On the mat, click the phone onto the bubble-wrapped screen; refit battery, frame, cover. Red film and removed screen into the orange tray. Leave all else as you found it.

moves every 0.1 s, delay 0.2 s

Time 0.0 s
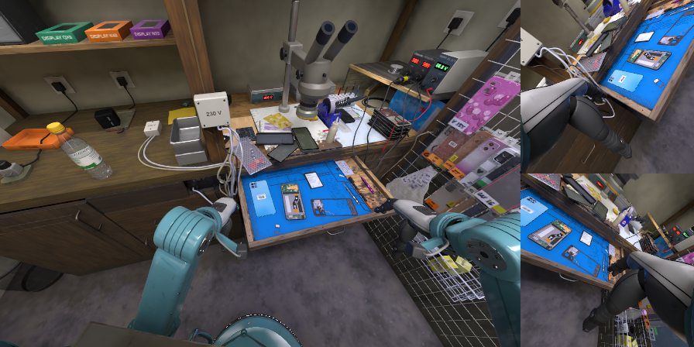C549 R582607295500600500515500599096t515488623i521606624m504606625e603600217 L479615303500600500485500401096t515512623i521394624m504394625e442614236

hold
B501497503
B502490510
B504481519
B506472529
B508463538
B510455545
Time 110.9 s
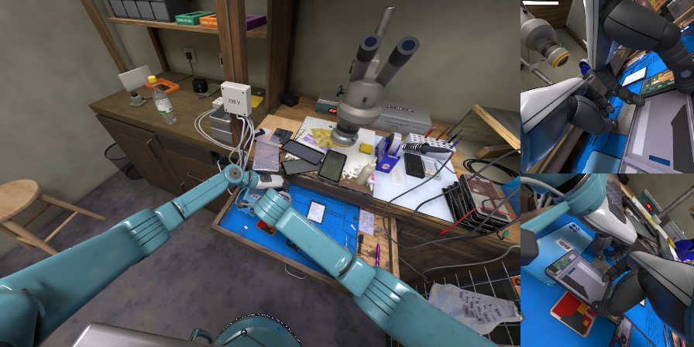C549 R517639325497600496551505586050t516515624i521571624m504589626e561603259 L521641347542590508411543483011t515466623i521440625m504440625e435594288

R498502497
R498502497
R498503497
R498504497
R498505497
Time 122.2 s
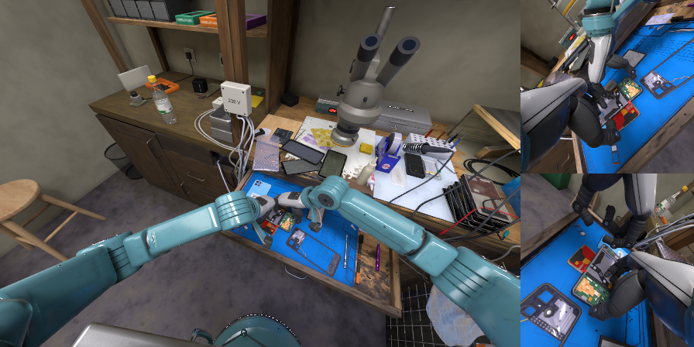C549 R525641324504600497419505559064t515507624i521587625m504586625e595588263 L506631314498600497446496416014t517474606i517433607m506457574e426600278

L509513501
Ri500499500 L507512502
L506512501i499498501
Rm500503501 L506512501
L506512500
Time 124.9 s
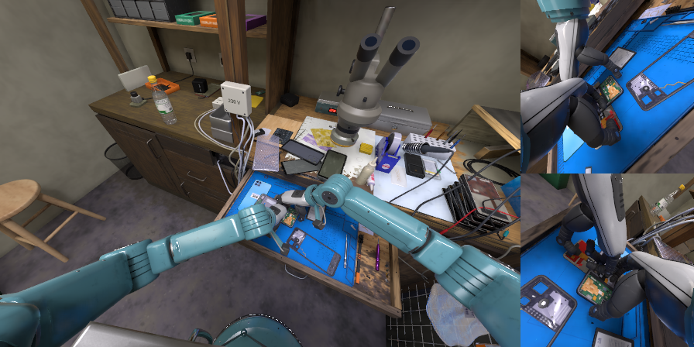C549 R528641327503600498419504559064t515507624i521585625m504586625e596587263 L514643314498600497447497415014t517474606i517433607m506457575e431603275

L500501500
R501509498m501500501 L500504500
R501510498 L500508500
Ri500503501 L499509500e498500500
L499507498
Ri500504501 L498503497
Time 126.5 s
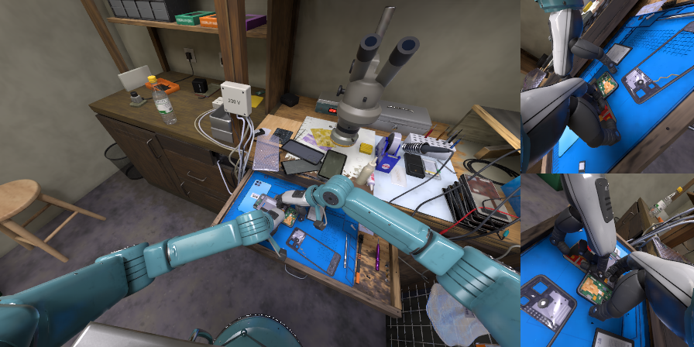C549 R528641327502600498419503559063t515507624i521585626m504586625e596587263 L512646313498600498447497415014t517473606i517431608m506457574e429604274

R501511498i499507499m500502501 L500502502502500499500
L501501503
L501501503
Ri500502500 L501501503t500499500i500499501
Rm499503502 L501501503t500499500
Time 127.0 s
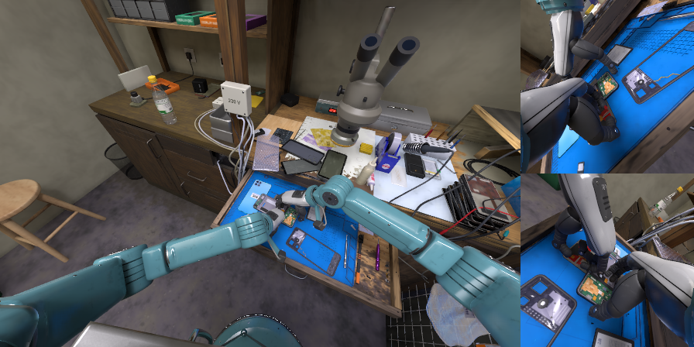C549 R528641327503600499419503559065t515507624i520589625m504586625e596587263 L513646313500600500447500415009t518469606i517432607m506457574e429604273

Ri501501501 L502501503t500499500
Ri501500501m499504502 L502501503t500498500
L502501504
Ri502499500
L501502503t500499500
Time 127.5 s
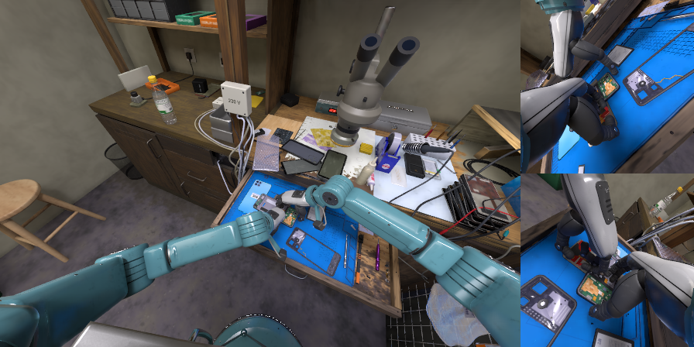C549 R528641327503600499419503559065t515507624i520589626m504585625e596587263 L513646314500600501447500415006t518467607i517433607m506457574e430604274

Ri502498500 L501502503t500499500
Rm500505501 Lt500499500
Ri501497500 Lt500502499i500501500
Lt501496497i501507498m500500498
Ri500496500m499506502 Lt501488493i502513495m500500497
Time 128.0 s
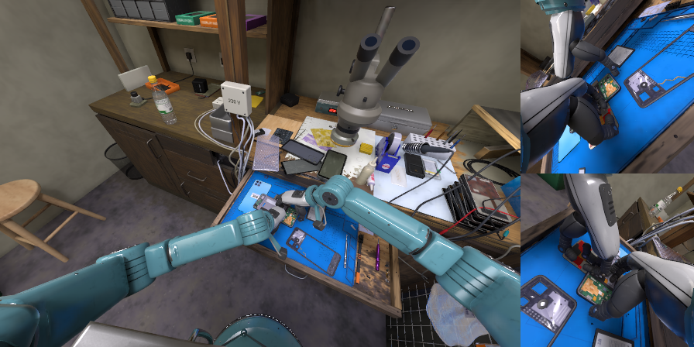C549 R528641327503600499419503559065t515507624i522589625m504585625e596587263 L514646315500600501447501415005t518466606i518434607m506457574e430604274

Lt502483490i503517492m500500497
Ri500496500 Lt502486493i503513494m500500497
Ri500495501m499507502 Lt501491496i501509497m500500497
Lt500495498i499506499m500500497
Rm500508502 Lt500497499i498503500m500500497
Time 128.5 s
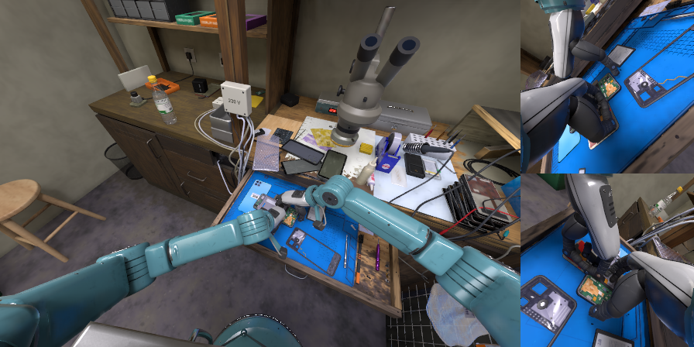C549 R528641327503600499419503559064t515507624i522588625m504585625e596587263 L514646315500600500447500415000t519456602i522445604m506457569e430604274

Ri499495500 Lt501499501i500502501m500500497
Lt500503503i499498502m500500497
Rt500498500i499497500m500511501 L500500500m500500497
R502507497m500512501 L496489498t500501501m500499499
R502502497i499498500m500513501 L492476495t500498499i500502499m500499502
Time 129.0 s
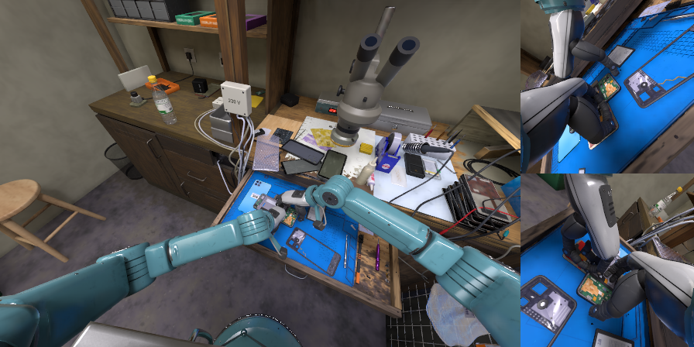C549 R528641327503600499419503559064t515507624i521587626m504585625e596587263 L513646315500600501447500415000t518458605i519444607m506457564e430604274

R501498498 L483467491500501500500t502489494i502510495m500500503
R500494499i500501500 L473464489501502499500t500501501i500500501m500501510e472491503
R499492500499506499500i501503500 L463467490501504499500t500501502i500502502e460486501
R499491501500513500500m500494499 L457471492502505498500e453483497
R498493501500517500500m500492499 L455473493502506498500t500501500i500501500e449479493
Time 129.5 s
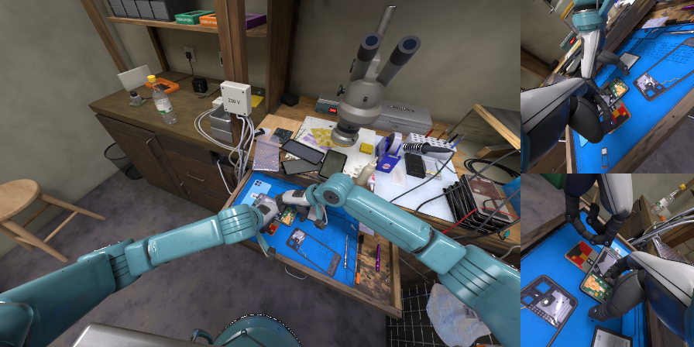C549 R528639326505600496421506562072t515505624i521587626m504598626e597586263 L502630310501600502444502417000t518458606i519445608m506457573e418600275

R497494502501518500500m500493499 L454474495503506498500t501494497i501505497m500500497e447473491
R496495502501518500500 L454476499503507498500t500497499i500502499
R495497503501518500500 L454480502503509497500t501495498i501504498m500500497
R495499503501518500500m500499500 L459486511503513495500t500498499i500502499m500500497
R495499502501518500500 L464493520504515494500m500500497
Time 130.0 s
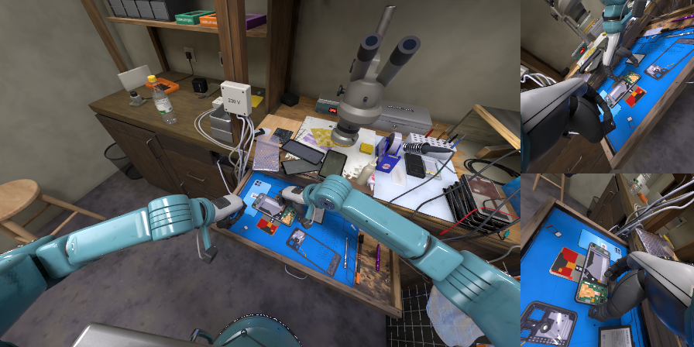C549 R527635327503600496446505584069t515505624i521588626m504590625e594590261 L478616309506600507434510425000t518457606i519446608m506457571e389583269

R496500502501519500500 L467496525504516494500t500499499i500501499
R496500502501518500500 L467497526504516493500m500499499
R496500502501517500500 L468496526504515493500
R497500502501516500500 L470497525504513494500
R497500502501516500500 L471497524504513494500
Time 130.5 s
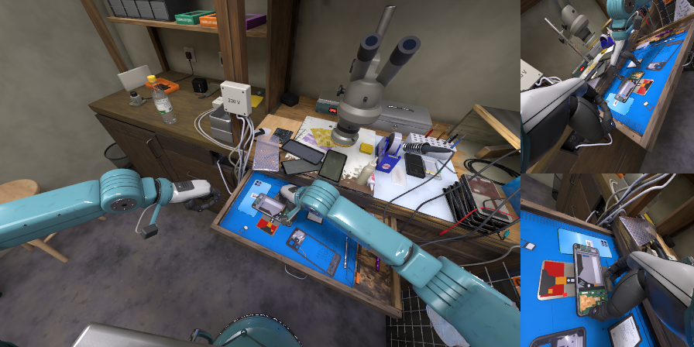C549 R524635328501600497477503597068t515505624i521588626m504589625e587595260 L460613321520597511418523448000t518458606i519446608m507456568e373560263

R496500501501516500500 L470497524504515494500e501506498
R496500501501517500500 L476497520504513494500
R496500502501518500500 L489498509
R496500502501518500500e482503504 L498499502501502499500
R496500502501518500500
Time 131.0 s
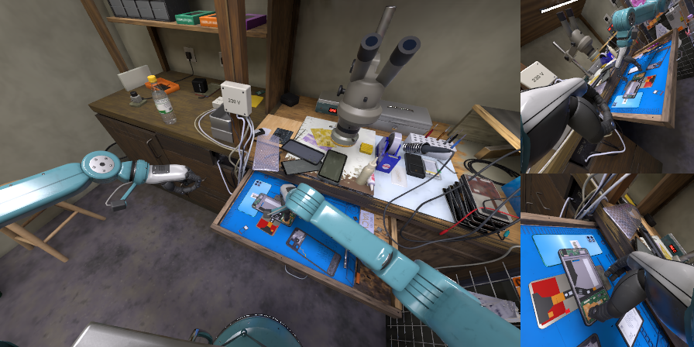C549 R522635329500600498508501600068t515505624i521588626m504589625e578599260 L448611332532594512412534467000t518458606i519446608m507456568e373561263

R497500502501518500500
R496500502501519500500
R496500502501519499500
R496500502501518499500
R497500501501514500500
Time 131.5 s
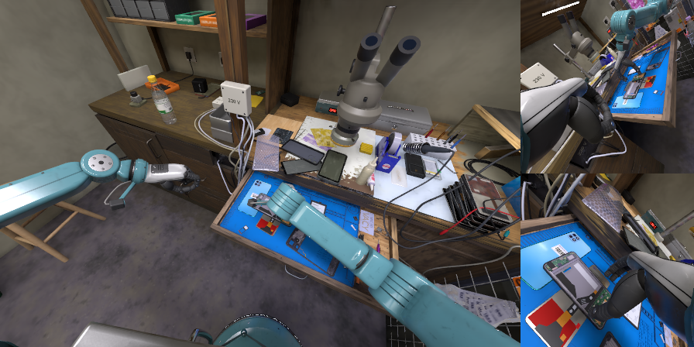C549 R520635330500600500542500591068t515505624i521588626m504589625e566600262 L448611332532594512412534468000t518458606i519446608m507456568e373561263

R498499501500507500500
R500500500500502500500
R500500500
hold
hold
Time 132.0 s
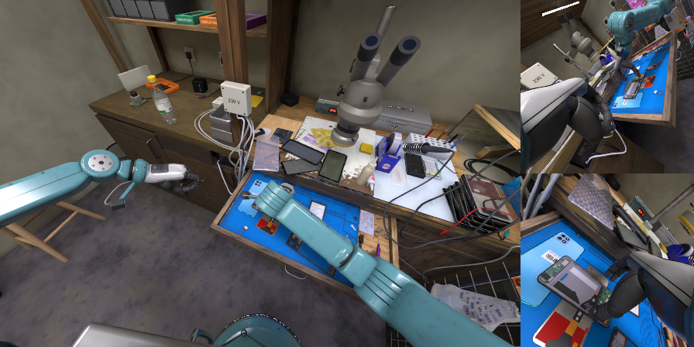C549 R519635330500600501553499585068t515505624i521588626m504589625e562600262 L448611332532594512412534468000t518458606i519446608m507456568e373561263

hold
R500500501
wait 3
Lt500499500i500500501
Lt500506508i498491511m500503508
Lt498522517i497474518m498496531
Lt499541517i500458514m497463552
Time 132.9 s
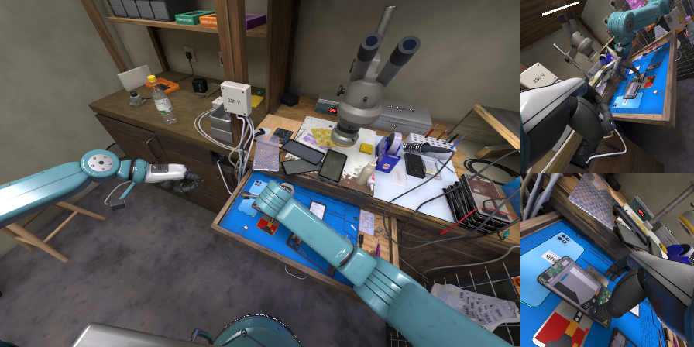C549 R519635331500600501553499585068t515505624i521588626m504589625e562600262 L448611332532594512412534468000t517459608i518443612m507457570e373561263

Lt497544508i504461504m500437545
Lt500532501i502482499m501448525
Lt499516498i502494499m499476504
Lt500507499i501497499m499488499
Lm499492499
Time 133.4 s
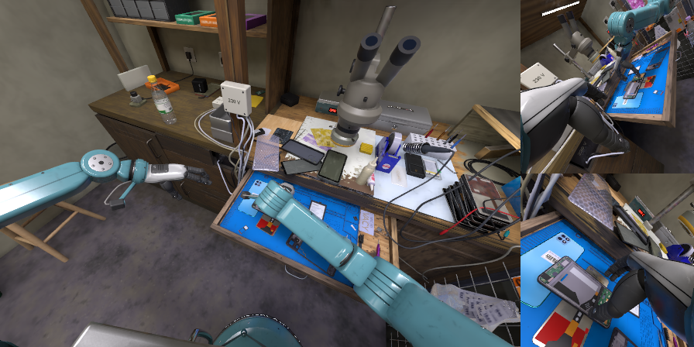C549 R519635331500600501553499585068t515505624i521588626m504589625e562600262 L448611332532594512412534468096t515510624i520397625m505402626e373561263

L501500500t500495501i501501500m499500499
R499507500 L516503505500502499500t500489502i500507501m500510500
R498516500500499499500 L535506511501505498500t500484501i500511500m500512500
R498517501 L546508515501506497500t500487500m500512500
R499512500 L547508515501505497500t500490500i500504498m500512500
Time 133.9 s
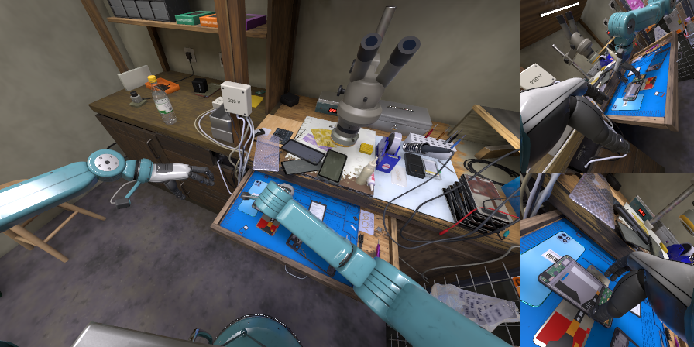C549 R519638331500600501553499585068t515505624i521588626m504589625e561600262 L455613334534593511411536471081t515501625i521405627m504404626e377566267

R500506500 L547508514501505497500t500490500i500506499m500512500e531521528
L547508514501506497500t500487500i500511500m500512500
L547508515501506497500t500489500i500512500m500512500
Rt501500500 L546509514501505498500t500490500i500512500m500512500
L532505509501503499500t500491500i500512500m500512500
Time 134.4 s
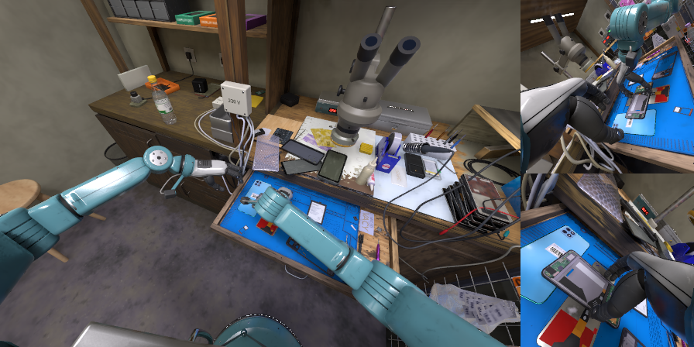C549 R519641331501600501553499585069t515505624i521588626m504589625e561601261 L481617342540591508411541481047t515483625i521419625m504423626e395579281

L513502503t500491500i500512500m500512500
Lt500490500i500512500m500506500
Lt500496500i500506500m500505500
Lt500496500i500506500
Rt500504500i500497500m500496500 L503502501t500498499i500502499m500502499
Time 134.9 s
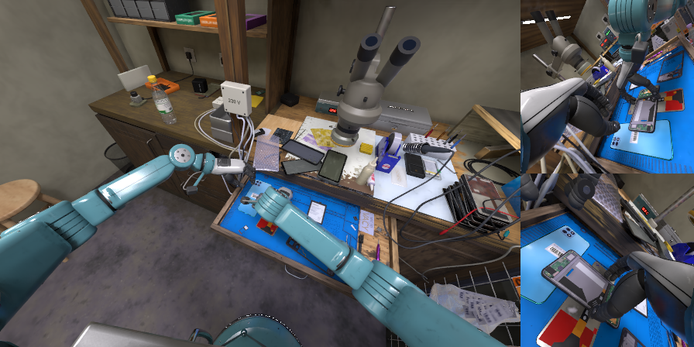C549 R519641331501600501553499585069t515505624i521588626m504589625e561601261 L489619344541591507411542484018t515470625i521436626m504438626e402581285

Rt500505500i500496500m500495500 L513507503t500499500i500501500
R500501500t500505500i500496500m500495500 L523513504t500498499i500502499
Rt500505500i500495500m500495500 L527515505t500493498i500505499m500502499
Rt500506500m500495500 L525515505t501489497i500508498m500504499
Ri500495500m500495500 L522514506t501489497i500507498
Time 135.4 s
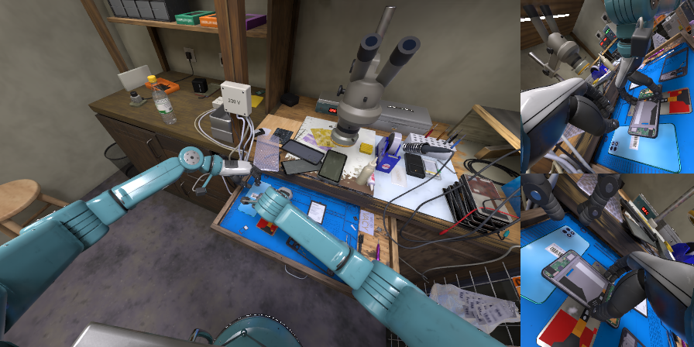C549 R519641331501600501553499585063t515507624i521584626m504585625e561601261 L497623345541591507411542484011t515466624i521441625m504440625e409584288

Rt500505500i500495500m500499500 L520514506t499505502i500496501m500498501
Rt500501500i500495500 L518514507t499508502
Ri500499500 L517515507t499507502
Rt500505500i500497500m500498500 L517514507
Rt501511499i500494499m500497499 L515512506
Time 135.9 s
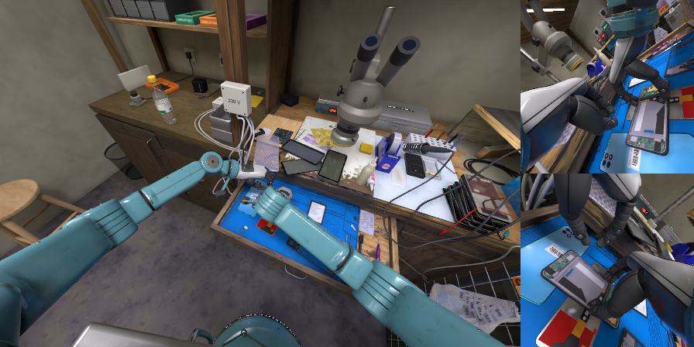C549 R519641331501600501553499585058t515509624i521580626m504583625e561601261 L508631349541591507411542484011t515466624i521440625m504440625e421588291

Rt501515499i499491499m500495499 L509507503
hold
hold
R501501497 L503502499
R502500495 L506504497
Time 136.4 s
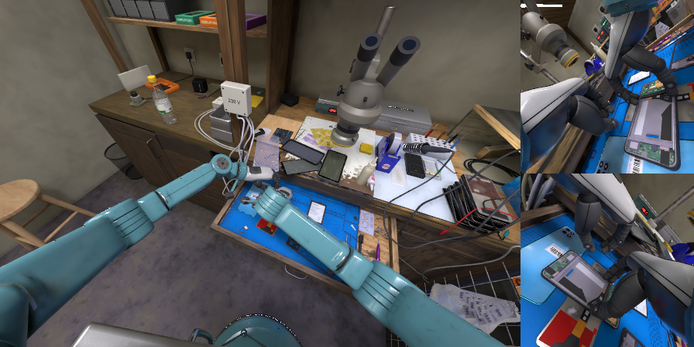C549 R519641331501600501553499585058t515509624i521580625m504583625e561601261 L512634350541591507411542484012t515467624i521440625m504440625e427589291

R502499495500501500500 L508504496e503500501
R501499495 L508504496e503500501
R499499496501500500500 L508504497500500499500e505501500
R499499497501500500500 L508505496
R499500498501500500500 L507504496
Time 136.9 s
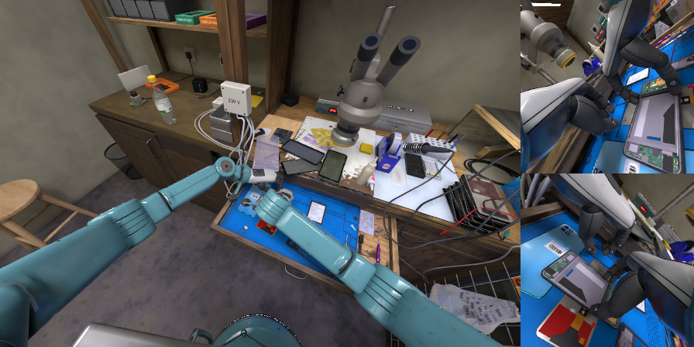C549 R519640328501600502553498585058t515509624i521580626m504583625e562602260 L516636348542591507411542484012t515467624i521440625m504440625e429589291

R499501498501500499500 L507504497
R499502499 L507505497
R499502499501500500500 L507506497
L504507498
L501508499
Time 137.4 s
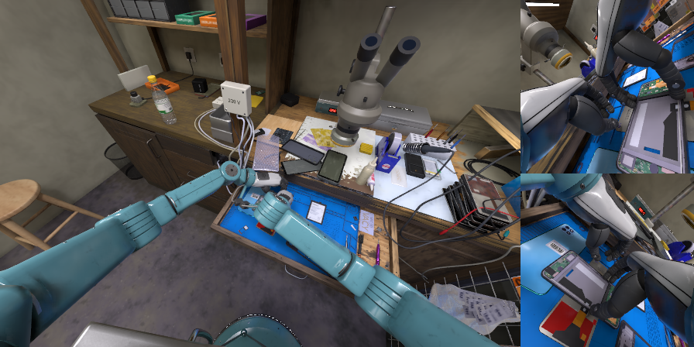C549 R519641328501600503553496585058t514509624i521580626m504583625e562602259 L520639346542591507411542484012t515467624i521440625m504440625e432590291

L500508500
L500509500
L500508499t500503501
L500507499t499506502
Lt499508502
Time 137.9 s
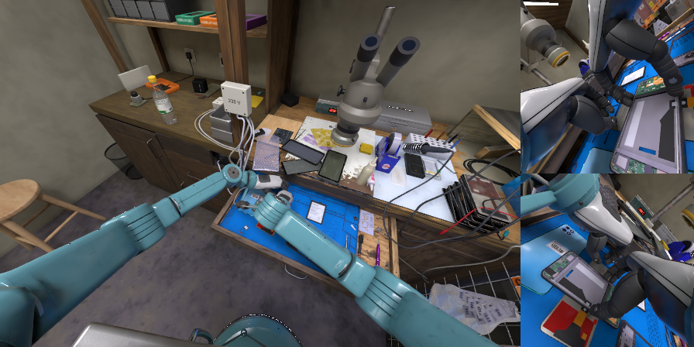C549 R519641328501600504553496585058t514509624i521580626m504584625e562602259 L520641347542590507411543484006t516461623i521440625m504440625e433591290

Lt499510503
Lt499511503
R499502499 Lt499512503
R497502497e500499501 Lt499513503
R497502496e500500501 Lt499514503
R498502496 Lt499514503
R498502496 Lt499515503
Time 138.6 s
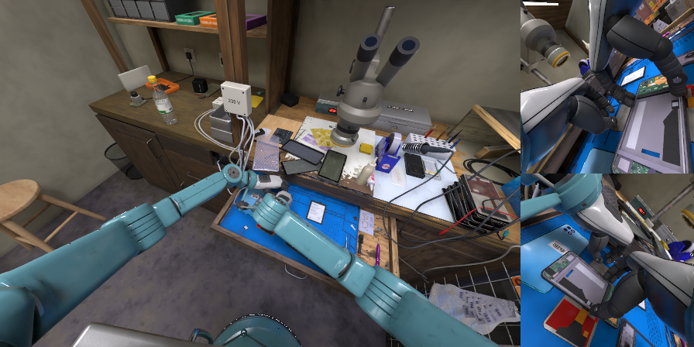C549 R518641327501600504553496585058t514509624i521580626m504584625e562602259 L521641347542590507411543484007t515462623i521440625m504440625e433591290

R497502495 Lt499515503
Lt499516503
Lt499517503
R498502498498500500500 Lt499517503
R498501498496500501500 Lt499517503
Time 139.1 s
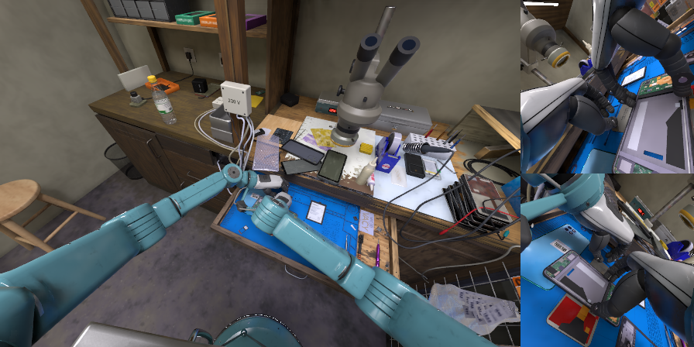C549 R518640326501600504553496585057t514512624i521583626m504586625e562603259 L521641347543590507411543484009t516464623i521440625m504440625e433591290

R499500499 Lt498518504
R499499499497500501500 Lt498518504
hold
R500499500 Lt498519503
R501499503
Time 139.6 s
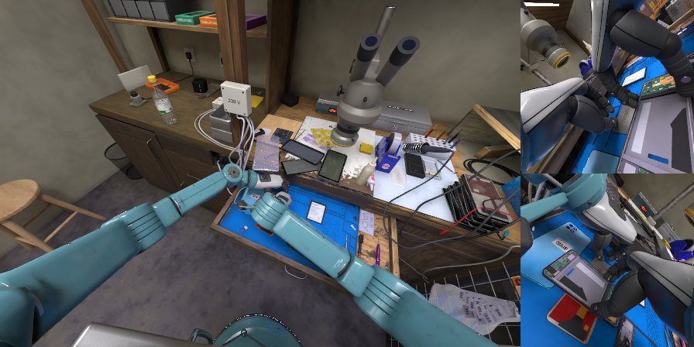C549 R517640326500600500553500585057t515511624i521581626m504584625e561602260 L521640347543590507411543484010t515465625i521440625m504440625e433591291

R503500505
R503500505501500500500 Lt498520502
R502501504502500499500
R501502502503500499500
R500503500503500499500 Lt498520502
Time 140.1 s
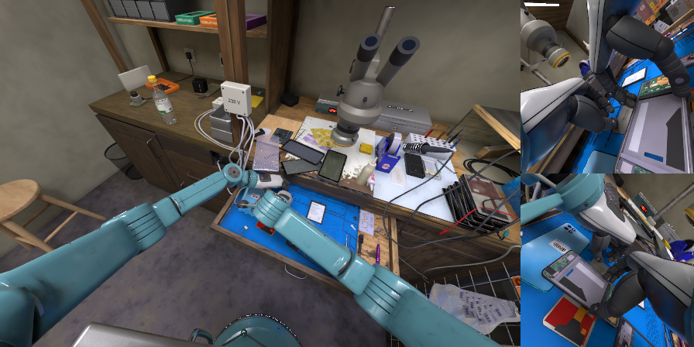C549 R518640327501600501553499585057t515510624i521581626m504584625e561602260 L521640347543590507411543484010t515465625i521440625m504440625e433591291

R498503498
R497503496 Lt498520502
R497503495 Lt498520502
R497503495 Lt498521502
hold
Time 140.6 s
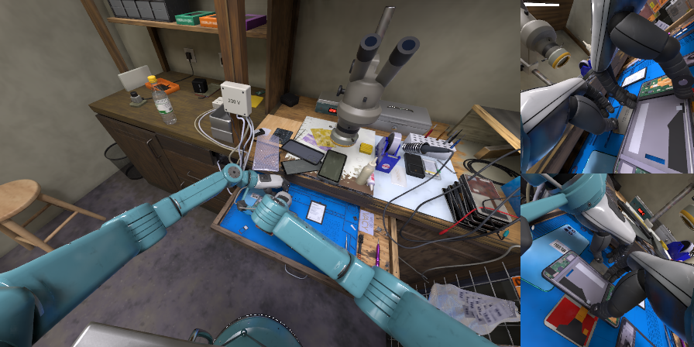C549 R518640327502600504553496585057t514511624i521581626m504585625e561603259 L521640347543590507411543484011t515466624i521440625m504440625e433591290

hold
R498502497498500501500
R499501498496500501500
R499501499496500501500
R499500499496500502500
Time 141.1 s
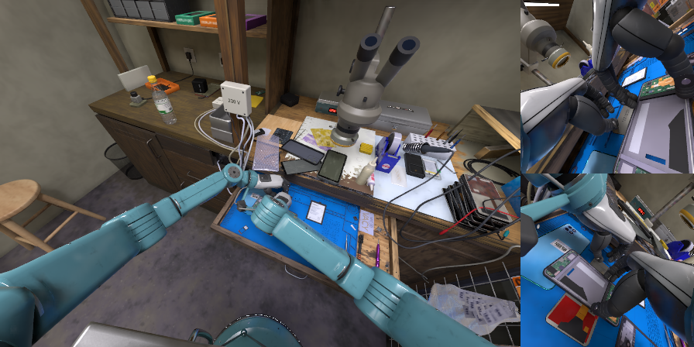C549 R517640326501600502553498585057t515513624i521583626m504587626e561603259 L521640347543590507411543484011t515466624i521440625m504440625e433591290

hold
R498499498497500502500
R498499498497500502500
R498500498497500501500
hold
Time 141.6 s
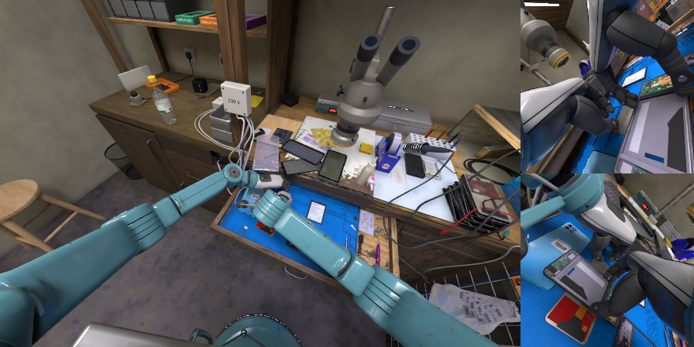C549 R517640325498600497553503584057t515511624i521582626m504585625e561602259 L521640347543590507411543484012t515466624i521440625m504440625e433591290

hold
hold
hold
R501501503502500499500 Lt498519502
R502501505504500498500
R503501506503500498500
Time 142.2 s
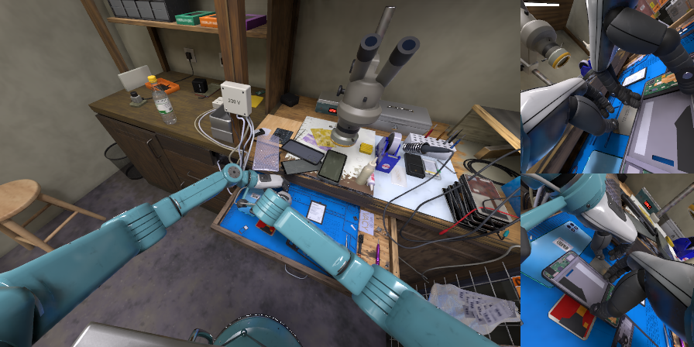C549 R517640326498600497554503584057t515510624i521581626m504584625e561602260 L521640347543590507411543484012t515467624i521440625m504440625e433591291

R503501506502500499500 Lt498518503
R501503504503500499500
R500504501503500499500
Lt498517502
R499502499
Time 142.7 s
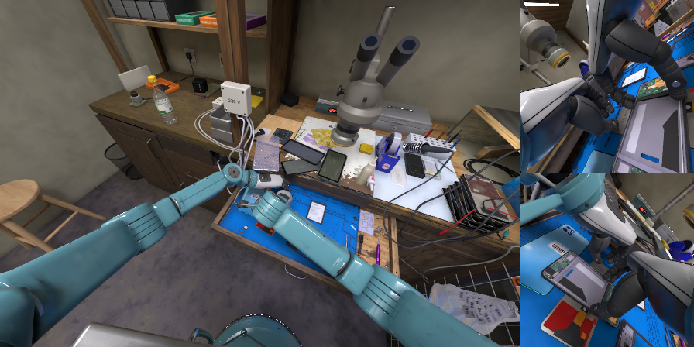C549 R518640328501600503554497584057t515510624i521581626m504584625e561602260 L521640347543590507411543484012t515467624i521440625m504440625e433591291

R498502497
R497502495 Lt498517503
R497502494
R497502495
R497502496500500500500
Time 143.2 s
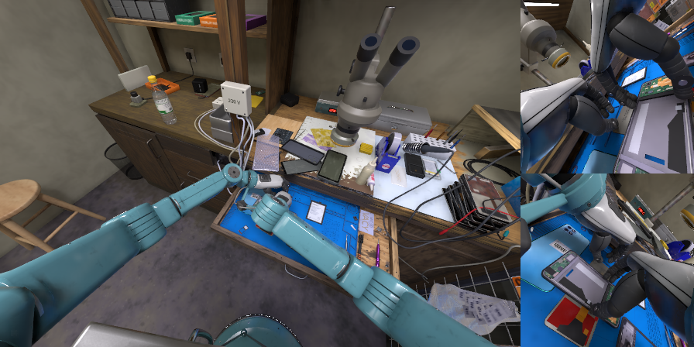C549 R517640327501600504554496584057t515511624i521582626m504585625e561603259 L521640347543590507411543484011t515466624i521440625m504440625e433591291

hold
hold
R498503497 L497512499
hold
R498502497498500501500 L498513498t497517502
R498501497496501501500
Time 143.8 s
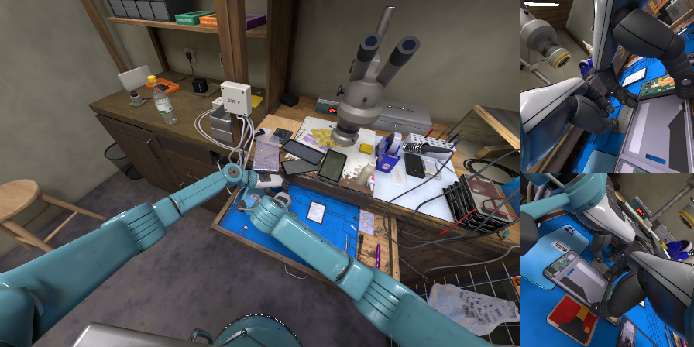C549 R517640326502600505554495584057t515513624i521583626m504587625e561603258 L521640347543590507411543484011t516466624i521440625m504440625e433591291

R497501498496500501500
R497500498496500502500e500498504 Lt496518502
R498499497496500502500
R498500497 L498512499
R498501497497500502500
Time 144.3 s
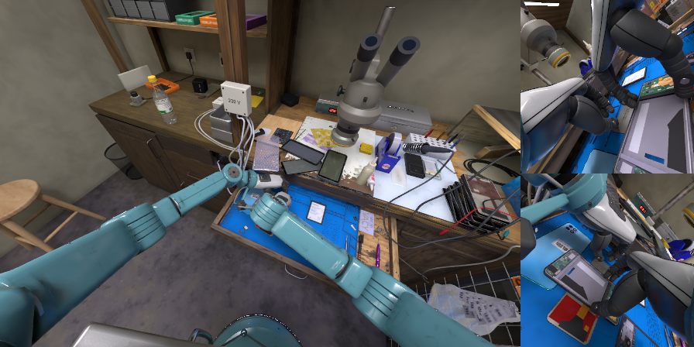C549 R517640326500600500554500584057t515514624i521584626m504588626e561602260 L521640347543590507411543484011t516466624i521440625m504440625e433591290

R498502497497500502500 Lt496518503
hold
R499503498498500501500
hold
hold
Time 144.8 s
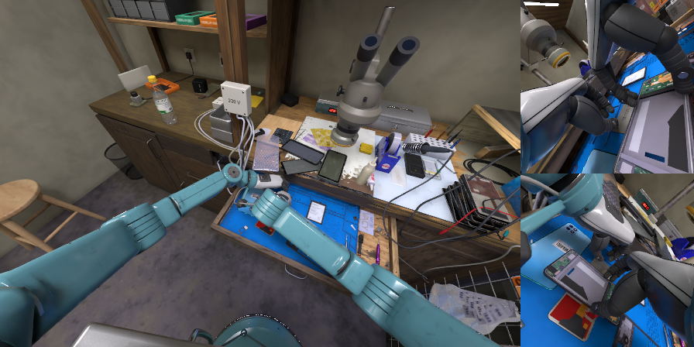C549 R517639326498600497554503584057t515513624i521584626m504587626e561602260 L521640347543590507411543484011t516466624i521440625m504440625e433591291

R499503499
R499502498
R499502498
R499502498
R499501498 Lt496518503
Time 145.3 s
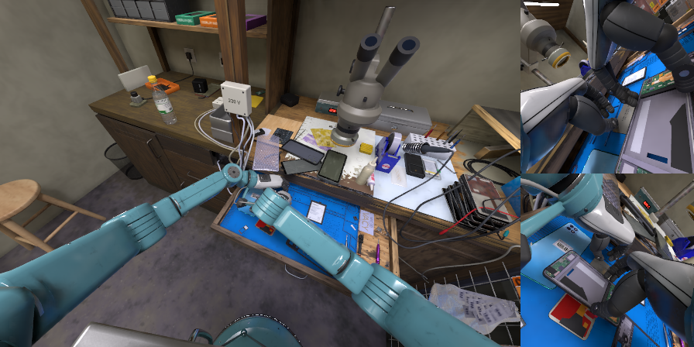C549 R516639325497600496554505584057t515512624i521583626m504586625e560602260 L521640347543590507411543484011t516466624i521440625m504440625e433591291

R498501497
hold
R498502498
R498503498
R498503498
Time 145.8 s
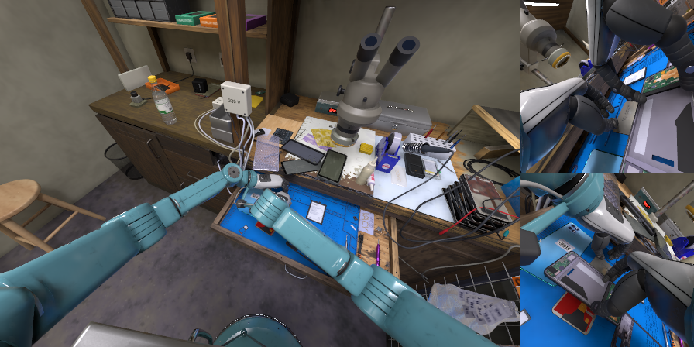C549 R516638324497600496554505584051t516514624i520571625m504588626e560602260 L521640347543590507411543484010t515465624i521440625m504440625e433591291

R499504498
R499504498 Lt496519502
R499502499
R499502498500500499500
R499503498
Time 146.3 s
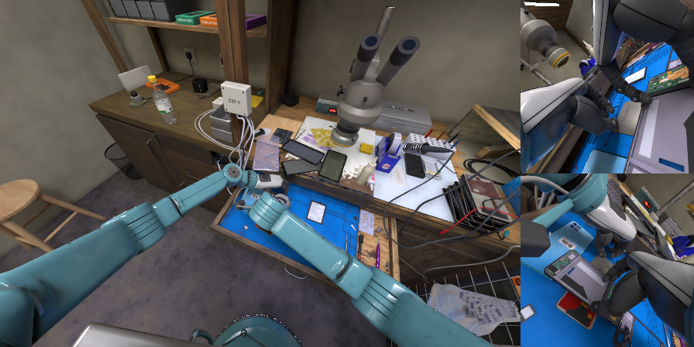C549 R515639322497600497554504584051t516514624i520571625m504588626e560603259 L521640347543590507411543484011t515466624i521440625m504440625e433591291

R499503499501500499500
R499503500502500499500
hold
R500503501501500499500
R501503502
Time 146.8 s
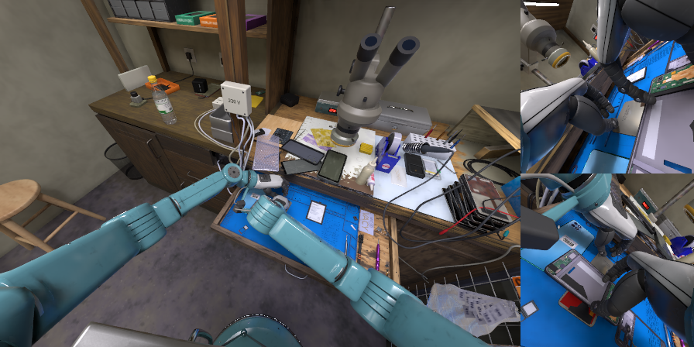C549 R514640322499600499554502584051t516514624i520571625m504588626e559603258 L521640347543590507411543484011t515466624i521440625m504440625e433591291

R502502504
R503502505 Lt496519503
R503502505
R503501505
R503501505501500500500
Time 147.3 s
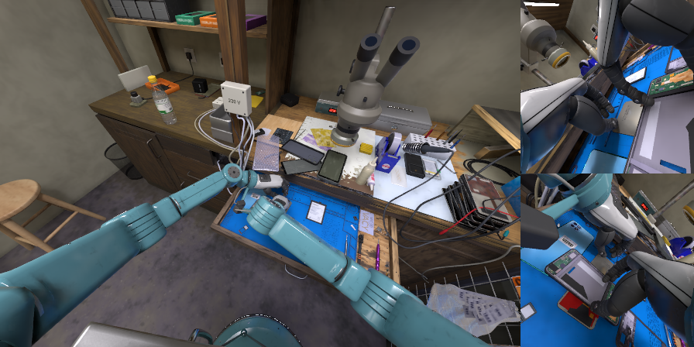C549 R515640323500600499554501584051t516514624i520571625m504588626e560603258 L521640347543590507411543484011t515466624i521440625m504440625e433591291

R503501505
R502501504501500499500
R502501504
hold
hold
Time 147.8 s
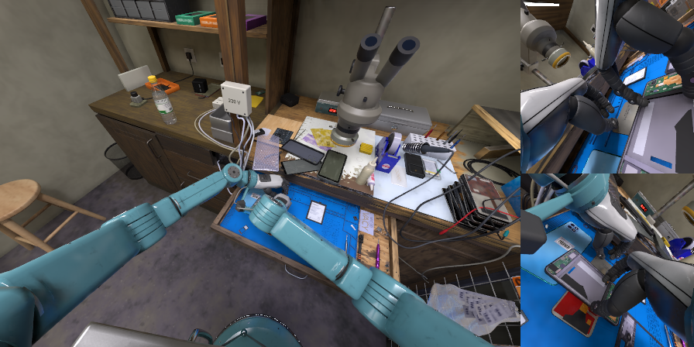C549 R516641325501600501554499584051t516514624i520571625m504588626e560603259 L521640347543590507411543484011t515466624i521440625m504440625e433591291

hold
hold
hold
Lt496519502
hold
